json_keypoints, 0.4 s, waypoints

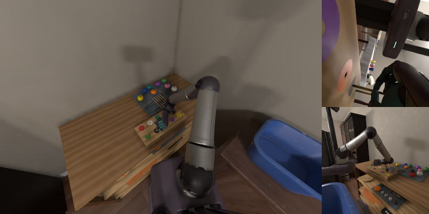R 384 129 93, -27 87 -41, -96 -24 13, 0, tips 18 39 106, 19 54 108, 6 45 65, -10 42 57, -22 41 53. Base. Head -8 50. Camera 19 142 759, 63 -9 -77, -14 -99 0
{"arm": {"points": [416.4, 24.3, 142.3, 393.6, 131.0, 91.3, 374.3, 126.2, 94.0], "thumb": [18.2, 38.6, 106.1], "index": [18.9, 53.6, 107.6], "middle": [6.3, 44.7, 64.5], "ring": [-10.3, 42.3, 57.3], "little": [-21.7, 41.1, 52.6]}, "base": [0.0, 0.0, 0.000], "head": [-0.142, 0.876]}

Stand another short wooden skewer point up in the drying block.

{"arm": {"points": [415.7, 25.9, 139.1, 393.4, 130.5, 83.7, 374.2, 125.9, 86.3], "thumb": [19.2, 42.6, 104.1], "index": [19.4, 51.0, 106.2], "middle": [6.2, 44.7, 64.5], "ring": [-10.5, 41.7, 57.8], "little": [-21.2, 40.3, 53.4]}, "base": [-0.1, 0.0, 0.000]}
